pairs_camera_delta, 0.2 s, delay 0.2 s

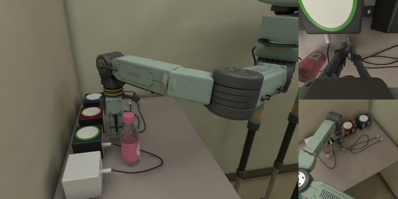R -115 113 716, 0 90 43, -16 -43 89, 11. Base. Camera 464, -1 -90 -43

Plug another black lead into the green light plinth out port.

position x=-11 y=+2 z=-2 rotation rx=+0.0 ry=-0.4 rz=-0.2 grip=-11 | base forward=+0 left=+0 turn_left=+0.0
